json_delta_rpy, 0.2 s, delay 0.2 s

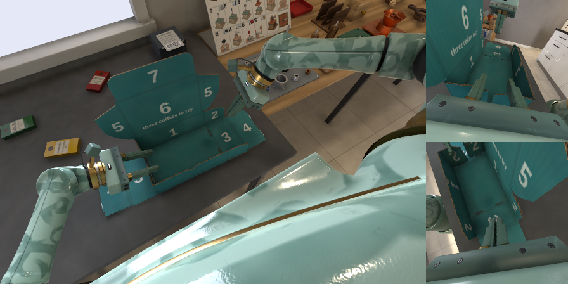R 415 -272 104, 8 50 -86, 97 -23 -4, 3. L 402 3 73, -4 -94 -34, -100 4 0, 44. Base. Head -30 61. Camera 110 -33 610, 42 -24 -88, -49 -87 0

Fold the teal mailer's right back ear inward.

{"right": {"position": {"x": 28.2, "y": 1.3, "z": -18.5}, "rotation": {"roll": 0.4, "pitch": -0.2, "yaw": 1.1}, "grip": 0.00}, "left": {"grip": 0.41}}
